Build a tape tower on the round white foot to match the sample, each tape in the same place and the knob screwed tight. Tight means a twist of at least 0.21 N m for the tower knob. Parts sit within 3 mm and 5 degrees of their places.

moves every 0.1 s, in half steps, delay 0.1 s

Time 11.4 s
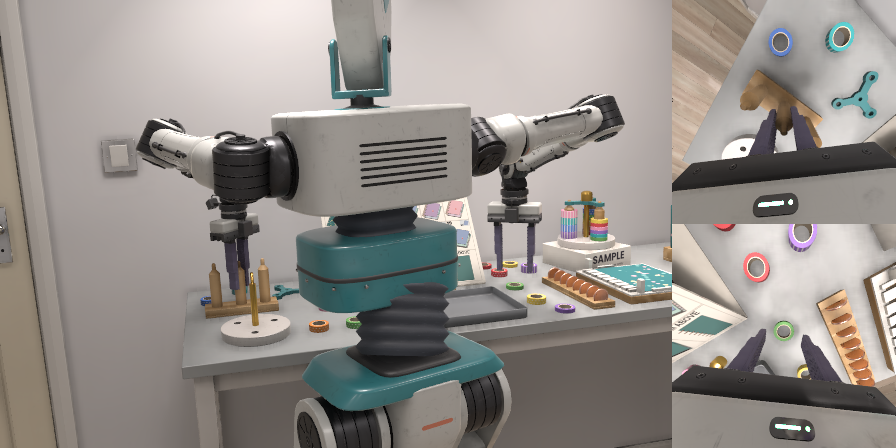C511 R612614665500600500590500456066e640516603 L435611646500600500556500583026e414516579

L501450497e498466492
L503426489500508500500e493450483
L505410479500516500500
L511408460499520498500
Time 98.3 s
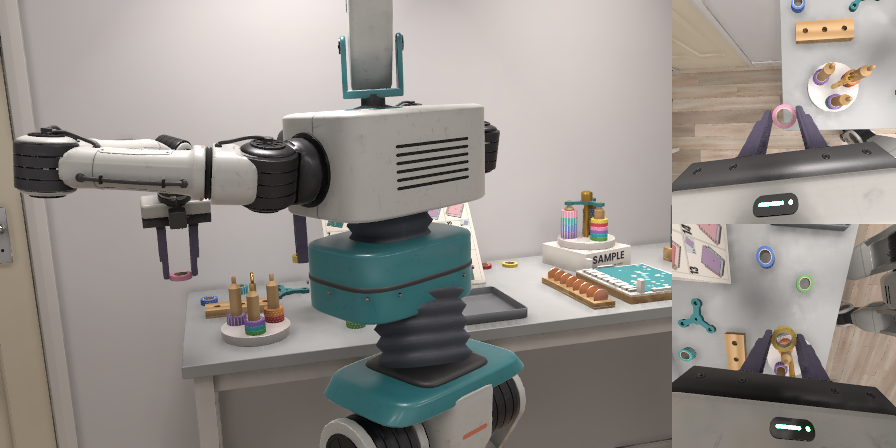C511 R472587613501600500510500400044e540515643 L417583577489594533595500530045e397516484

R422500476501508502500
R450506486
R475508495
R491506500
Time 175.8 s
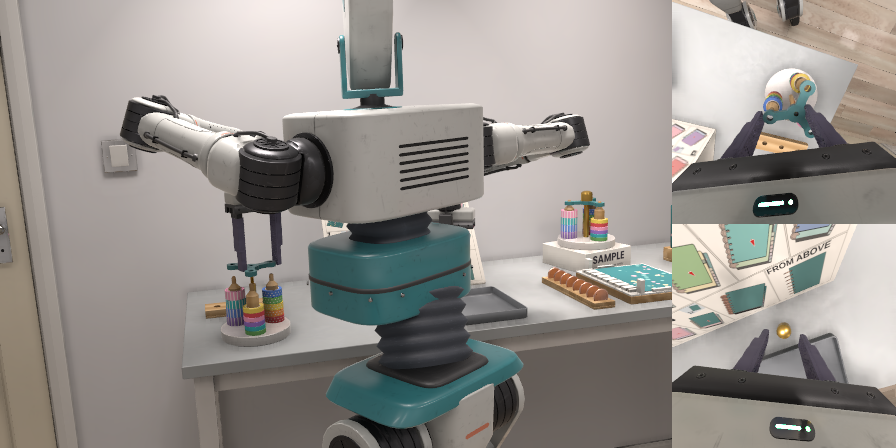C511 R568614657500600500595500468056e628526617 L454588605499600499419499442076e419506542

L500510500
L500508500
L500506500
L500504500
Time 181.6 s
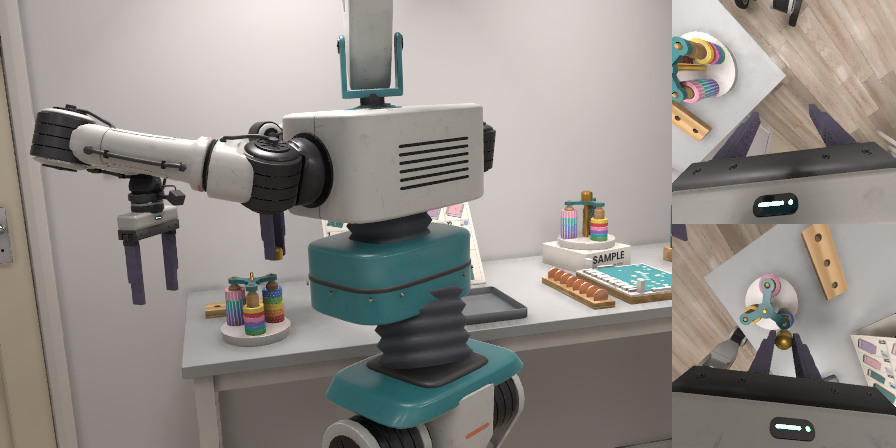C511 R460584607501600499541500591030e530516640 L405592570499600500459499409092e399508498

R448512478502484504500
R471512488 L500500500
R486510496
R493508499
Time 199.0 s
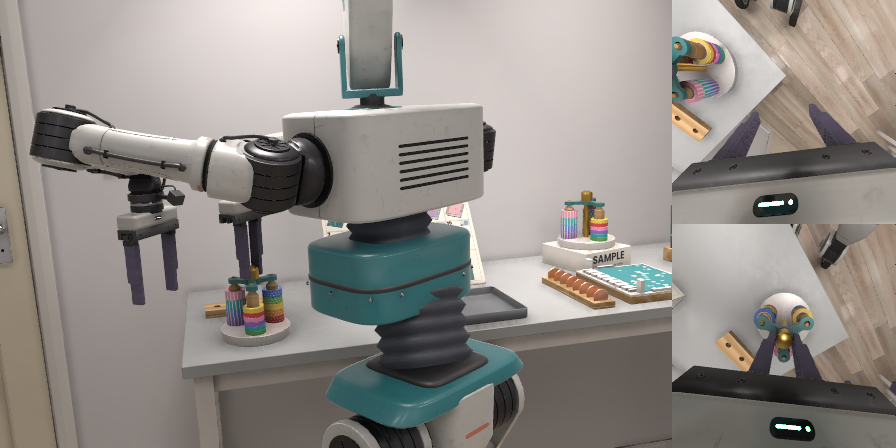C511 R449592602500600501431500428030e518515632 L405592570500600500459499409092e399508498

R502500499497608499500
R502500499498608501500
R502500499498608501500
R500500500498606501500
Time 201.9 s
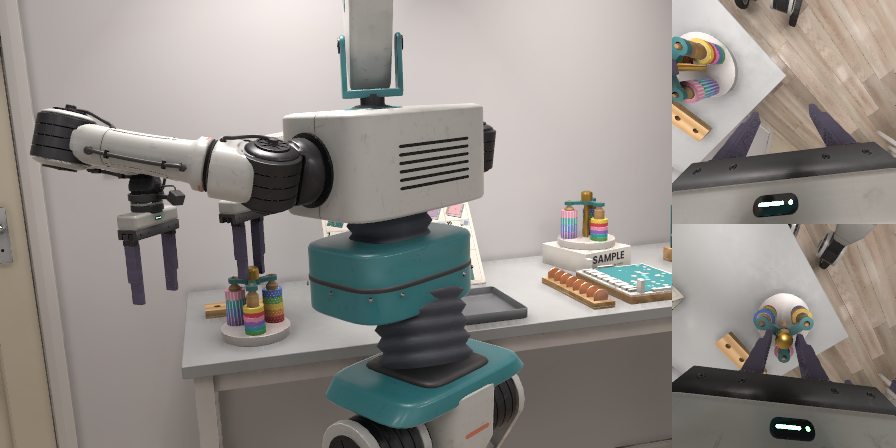C511 R449592602500600500455500411043e518516632 L405592570500600500459499409092e399508498

R500500500500392500500
R500500500500392500500e500500500
R500500500498392501500
R500500500498394501500
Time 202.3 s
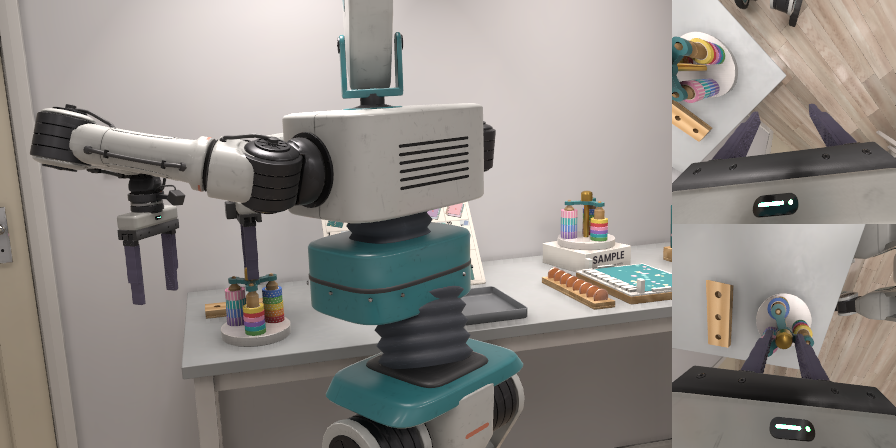C511 R449592602500600500535500406043e518517632 L405592570500600500459499409092e399508498

R500502500500394500500
R500500500501392502500
R500500500501392502500
R501500502500394500500
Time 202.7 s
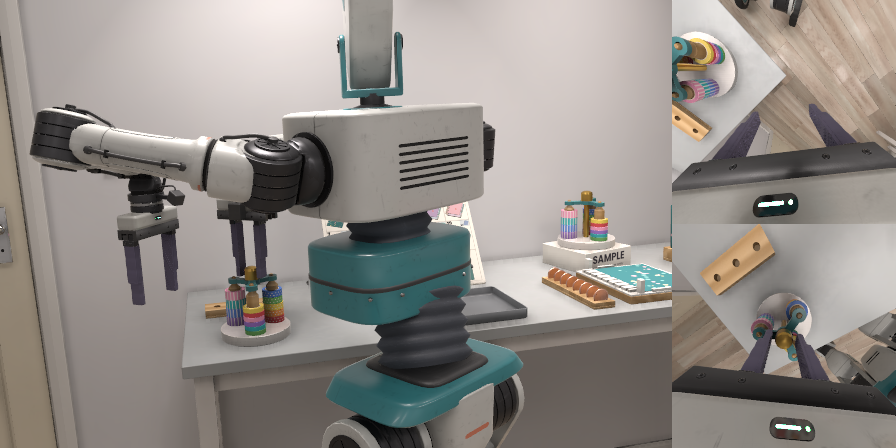C511 R449592602499600500596500471043e518519633 L405592570500600500459499409092e399508498

R500500500500392500500
R500500500500392500500
R500500500500394500500
R500500500500394500500
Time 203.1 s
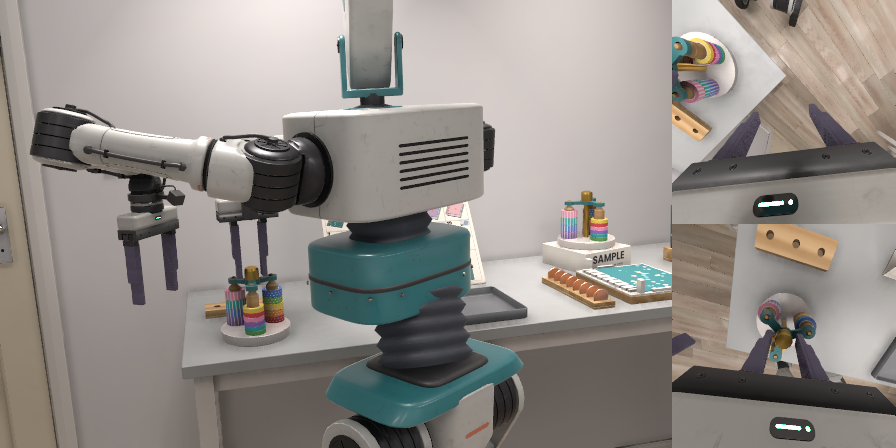C511 R450592602500600500591500541043e518520633 L405592570500600500459499409092e399508498

R500500500500392500500
R500500500501392502500
R500500500501392502500
R500500500500392500500
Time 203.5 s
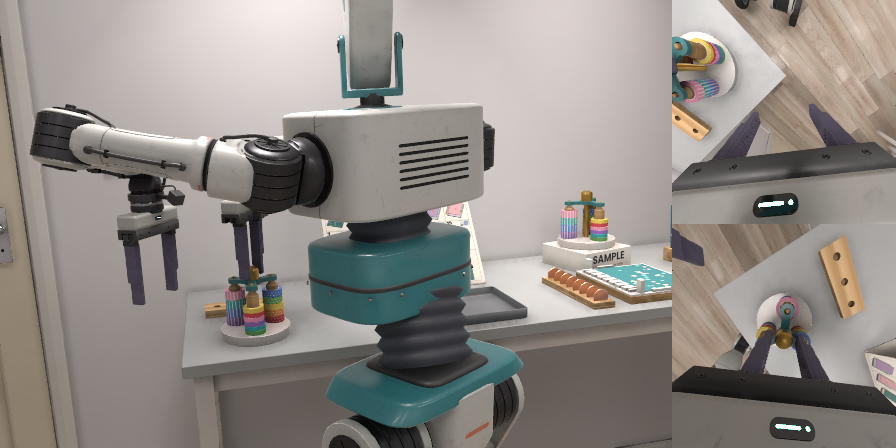C511 R450592602500600500523500597043e518522633 L405592570500600500459499409092e399508498

R500500500500400500500
R500500500500438500500
hold
hold
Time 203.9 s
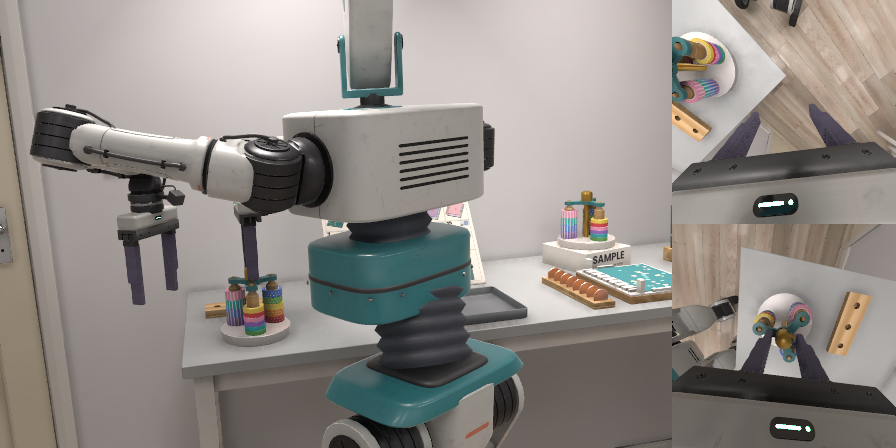C511 R450592602500600499475501597043e518522633 L405592570500600500459499409092e399508498

R500500500500500500475
hold
hold
hold
hold
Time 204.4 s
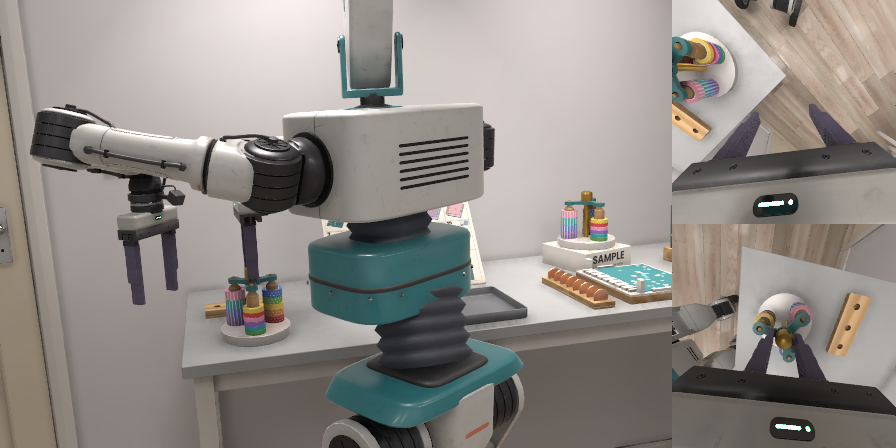C511 R450592602500600499475501597031e518522633 L405592570500600500459499409092e399508498

hold
R500500500500504500500
R500502500500516500500
R500504500500534500500
R500504500500566500500e500494500
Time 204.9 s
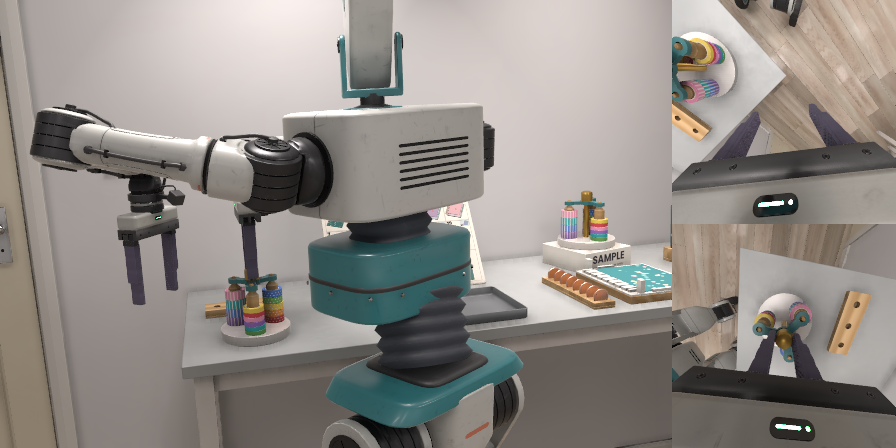C511 R450592602500600499483501599031e518522633 L405592570500600500459499409092e399508498

R500504500500594500500
R500504500500606500500
R500504500500608500500
R500504500499608498500
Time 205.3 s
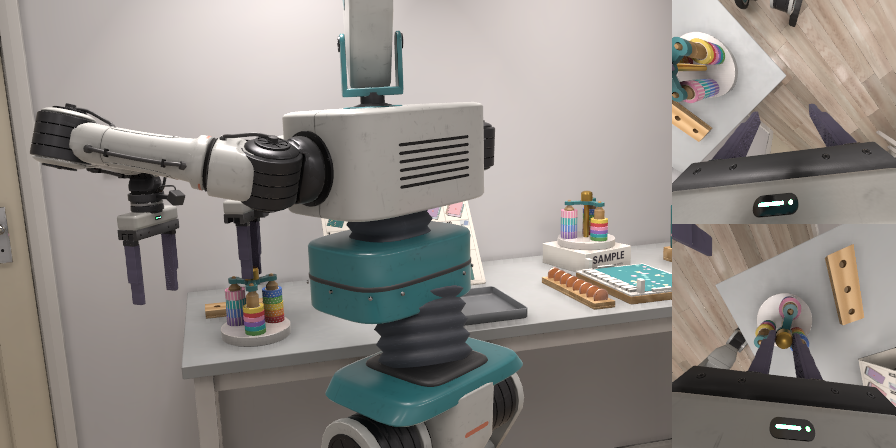C511 R450592602499600500550501586031e518521633 L405592570500600500459499409092e399508498

R500504500499608498500
R501504502499608498500
R501504502499608498500e499488498
R501504502499608498500
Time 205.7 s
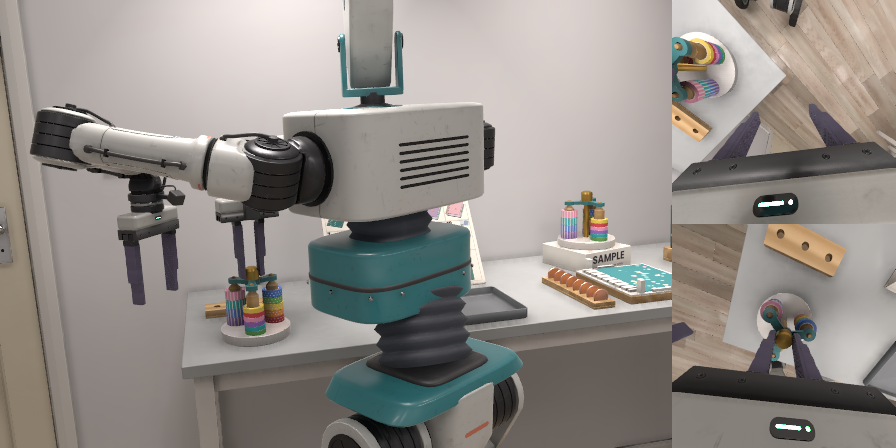C511 R449592602499600500597501523031e518520633 L405592570500600500459499409092e399508498

R501502502499610498500
R501502502499610498500
R501502502499608498500
R501502502499606498500
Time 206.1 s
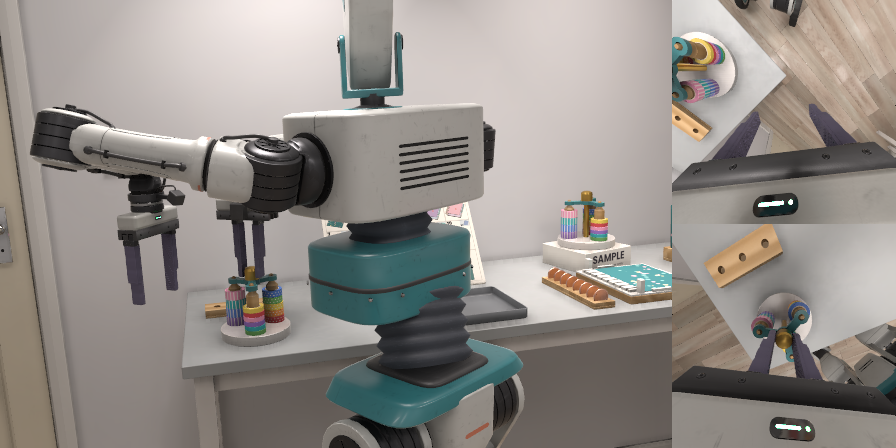C511 R449592602499600500588501452031e518519633 L405592570500600500459500409092e399508498

R501502502499608498500
R501502502499608498500
R501502502499608498500
R503502501499608498500
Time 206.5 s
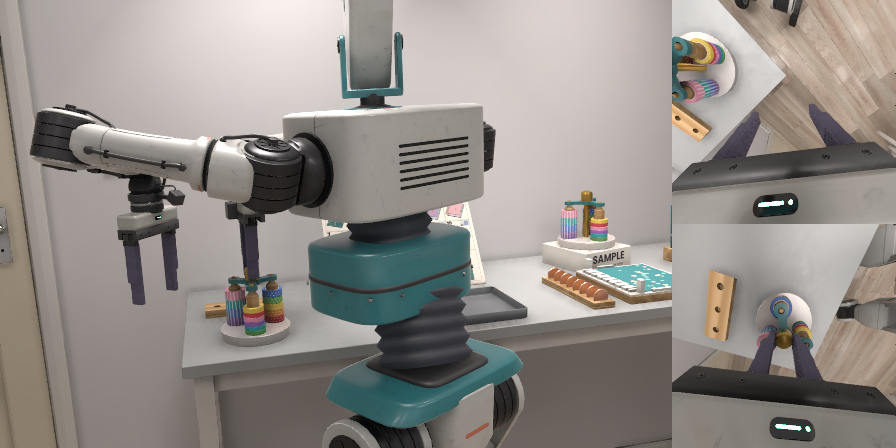C511 R449592602499600500516500401031e518517633 L405592570500600500459500409092e399508498

R502502499499608498500
R502502499497608499500
R502502499497608499500
R502502499497606499500
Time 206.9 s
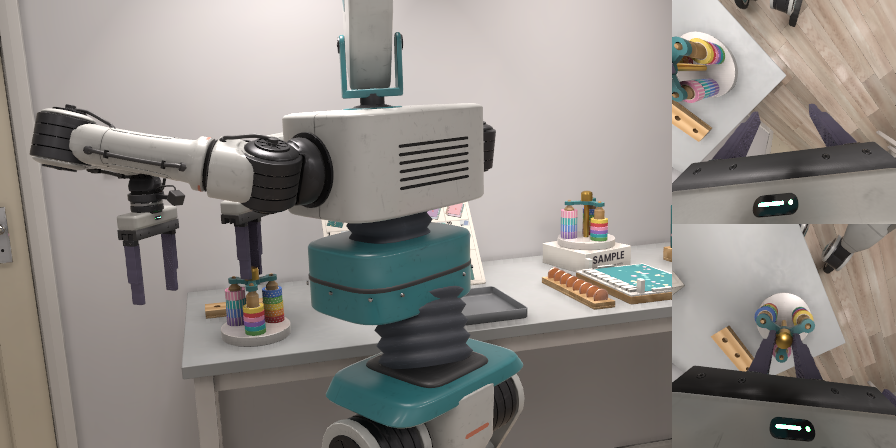C511 R449593602499600500438500421031e518516632 L405592570500600500459499409092e399508498

R502502499497606499500e495488496
R502502499497608499500
R500502500499608498500
R500502500499608498500
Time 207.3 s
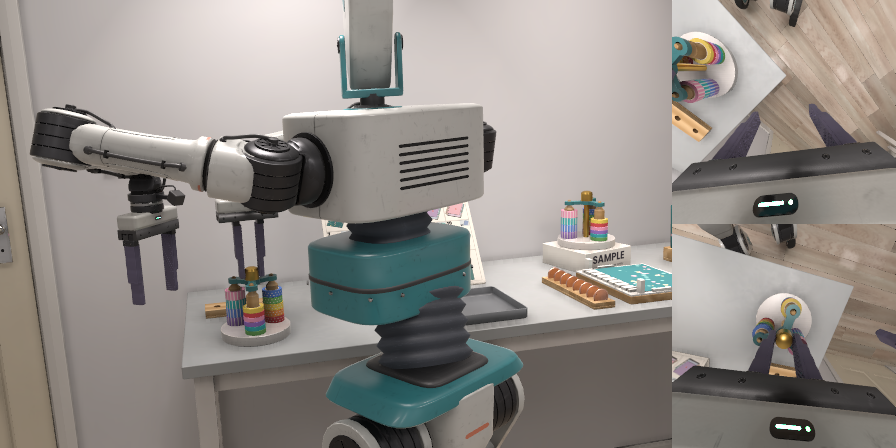C511 R449593602500600500400500491031e518513632 L405592570500600500459499409092e399508498

R500502500499608498500
R500502500499606498500
R500502500499600498500
R500502500499562498500
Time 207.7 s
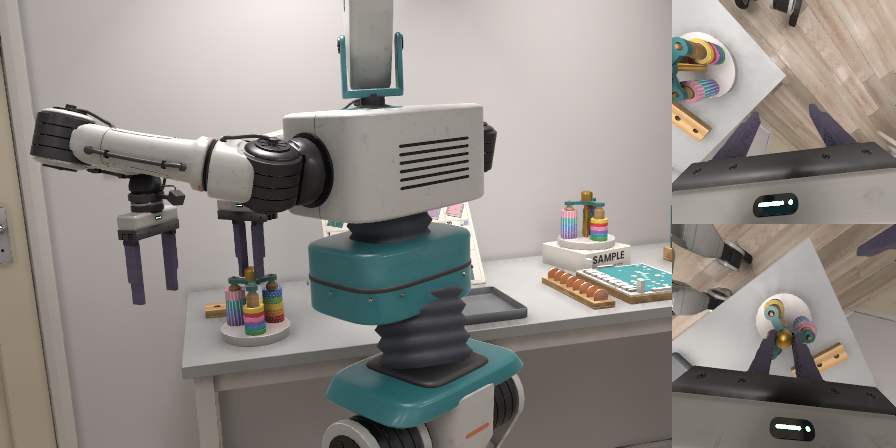C511 R450593602500600500424500566031e518511631 L405592570500600500459499409092e399508498

R500502500499522498500
hold
hold
R500500500500498500515
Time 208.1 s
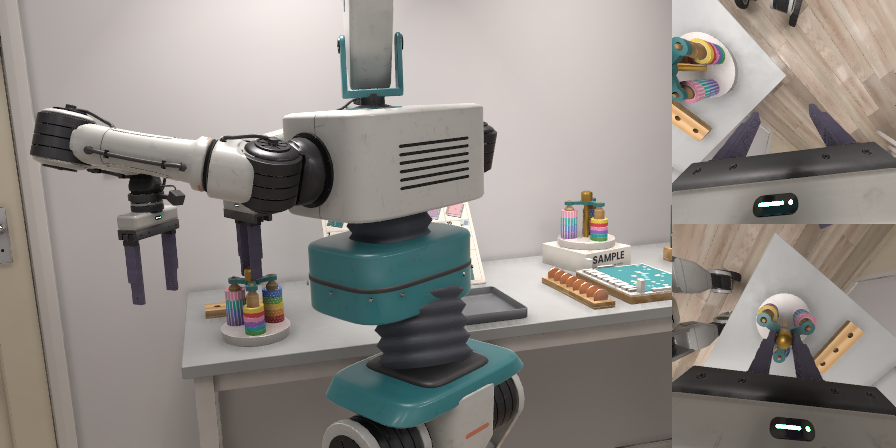C511 R450593602500600500438500579031e518511631 L405592570500600500459499409092e399508498

R500500500500498500512
hold
hold
R500500500500498500500
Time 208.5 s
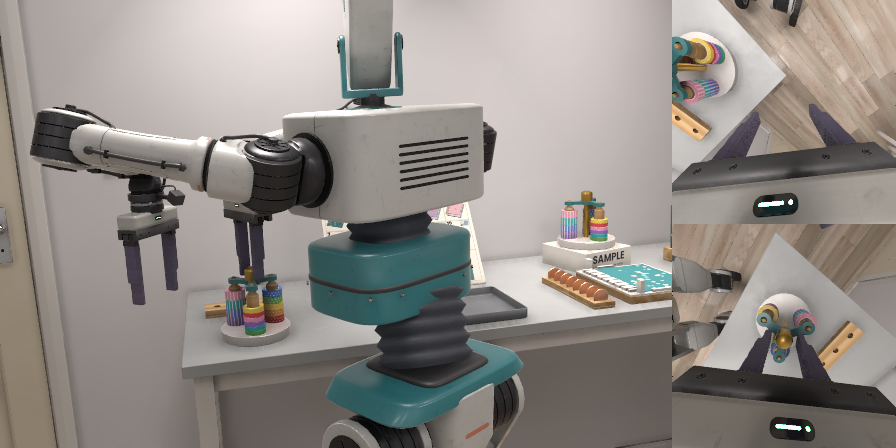C511 R450593602500600500438500578043e518511631 L405592570500600500459499409092e399508498

R500500500500486500500
R500500500500466500500
R500500500500434500500
R500500500500406500500
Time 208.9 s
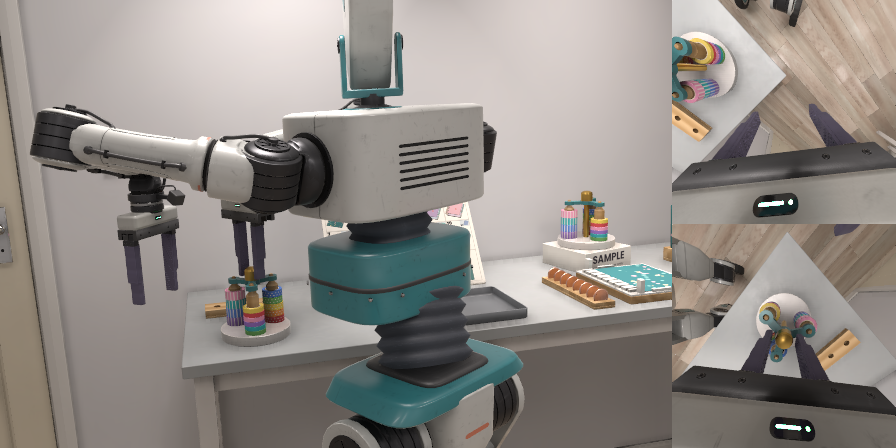C511 R450593602500600500419500558043e518512631 L405592570500600500459499409092e399508498

R500500500500394500500
R500500500500392500500
R500500500500394500500
R500500500500394500500
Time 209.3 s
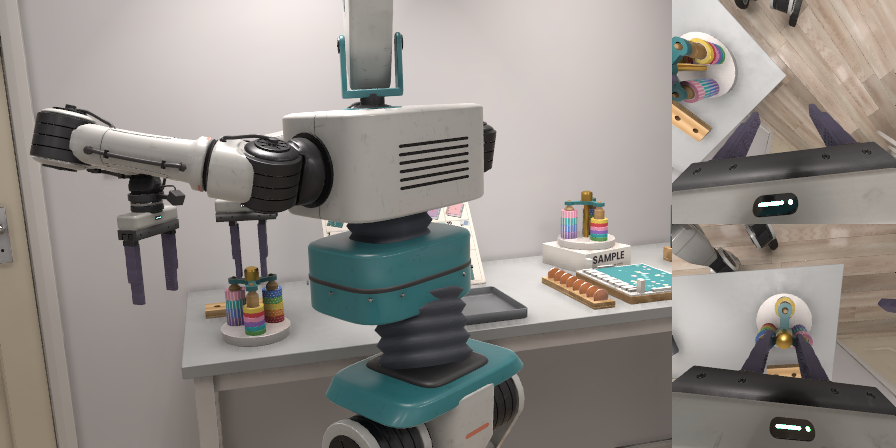C511 R450593602500600500402500481043e518514632 L405592570500600500459499409092e399508498

R500500500501392502500
R498500501499392503500
R500500500500392500500
R500502500500392500500
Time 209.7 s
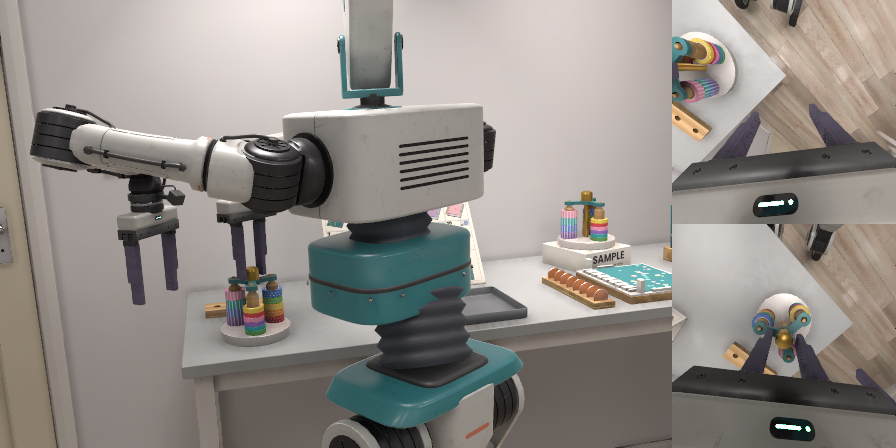C511 R450593602500600500447500415043e518517633 L405592570500600500459499409092e399508498

R499500498500394500500
R500500500500394500500
R500500500500392500500e500502500
R500500500500392500500
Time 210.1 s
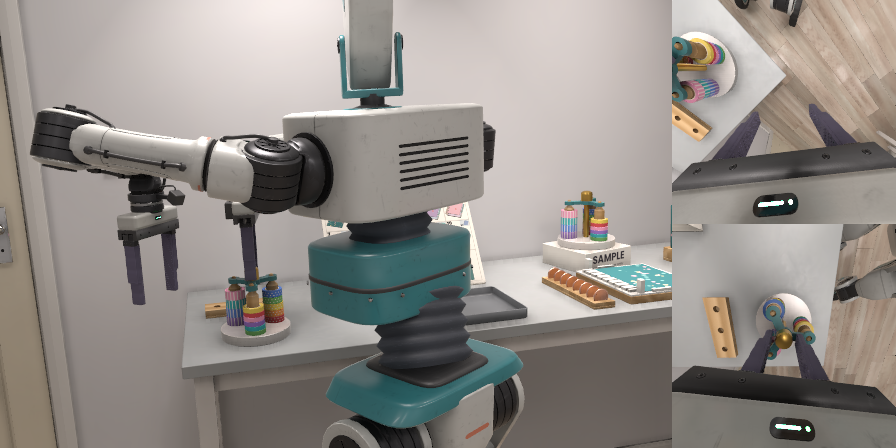C511 R450593602500600500525500403043e518518633 L405592570500600500459499409092e399508498

R500500500498392501500
R500500500498392501500
R501500502501394502500
R500500500501394502500
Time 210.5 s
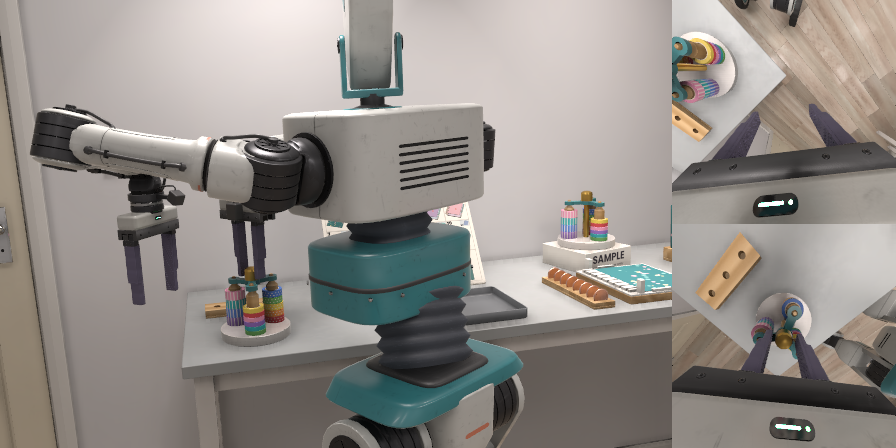C511 R450593602500600500588500452043e518519633 L405592570500600500459499409092e399508498

R500500500500392500500
R500500500500392500500
R500500500500392500500
R500500500500394500500
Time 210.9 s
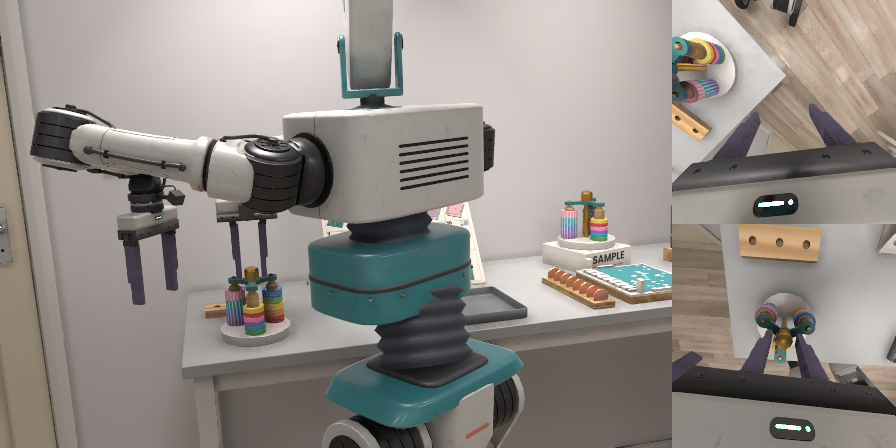C511 R450593602500600500595500532043e518521633 L405592570500600500459499409092e399508498

R500500500500394500500
R500500500500392500500
R500500500501392502500e500496500
R500500500501392502500
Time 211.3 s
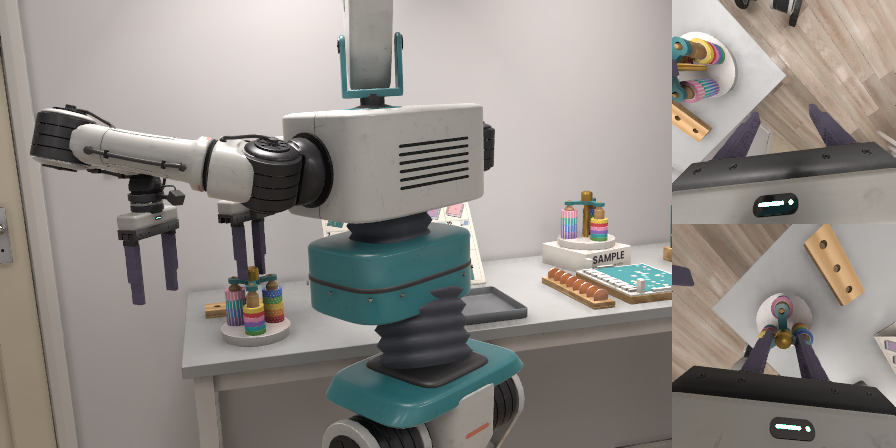C511 R449593602500600500542501591043e518521633 L405592570500600500459499409092e399508498

R500500500500392500500
R500500500500400500500
R500500500500438500500
hold
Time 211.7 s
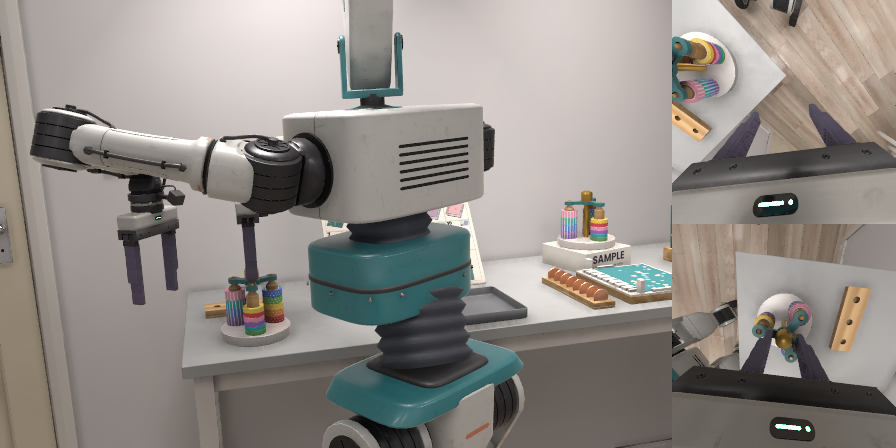C511 R450593602500600499476501597043e518522633 L405592570500600500459499409092e399508498

hold
R500500500500500500475
hold
hold
hold
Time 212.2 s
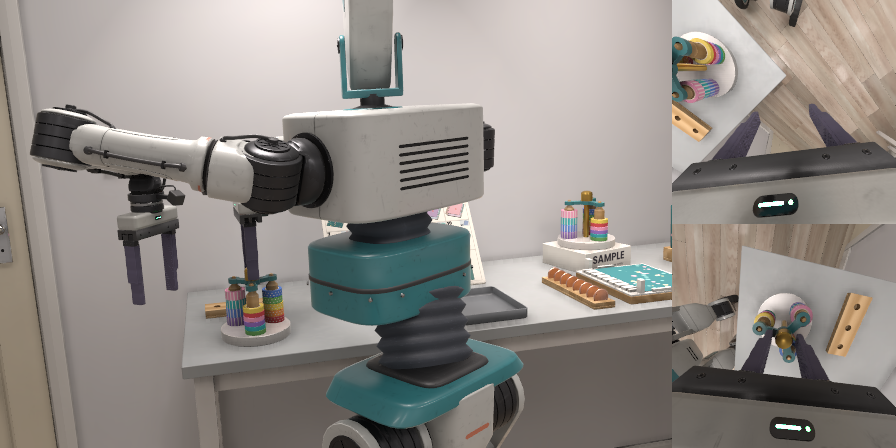C511 R450593602500600499475501597035e518522633 L405592570500600500459499409092e399508498

hold
hold
R500500500500504500500
R500502500500516500500
R500504500500534500500
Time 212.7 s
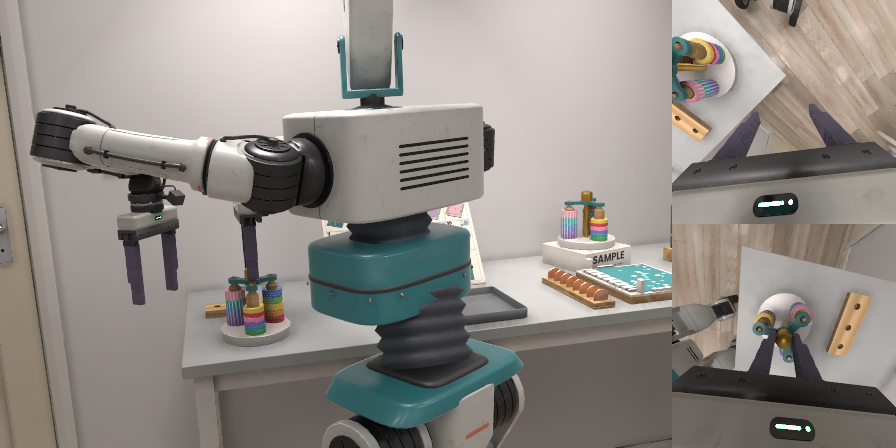C511 R450593602500600499478501597030e518522633 L405592570500600500459499409092e399508498

R500506500500566500500
R500506500500594500500
R500506500500608500500
R500506500500610500500
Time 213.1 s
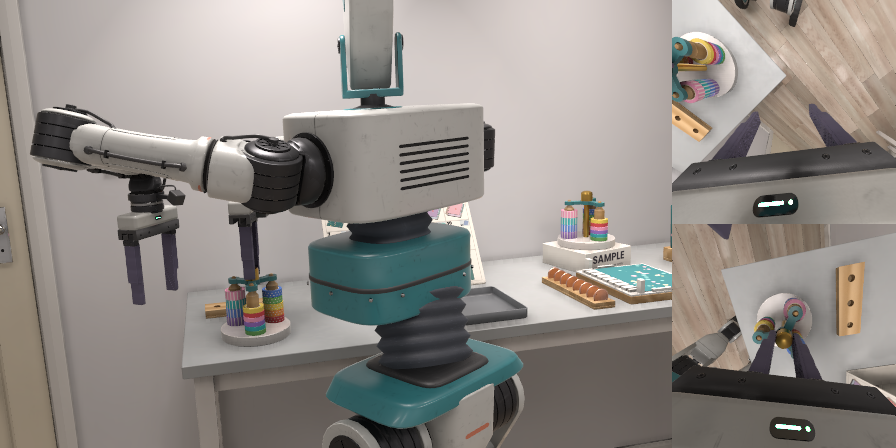C511 R450593602500600499522501598030e518522633 L405592570500600500459499409092e399508498

R500506500499610498500
R501506502499610498500
R501506502499610498500
R501504502499610498500e496490497
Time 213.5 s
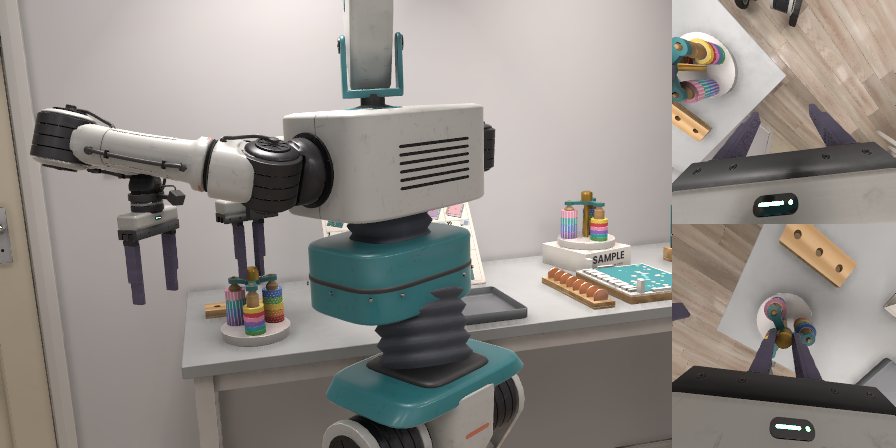C511 R449593602499600500587501550030e518521633 L405592570500600500459499409092e399508498

R501504502499610498500
R501504502501610497500
R501504502501610497500
R501504502499610498500
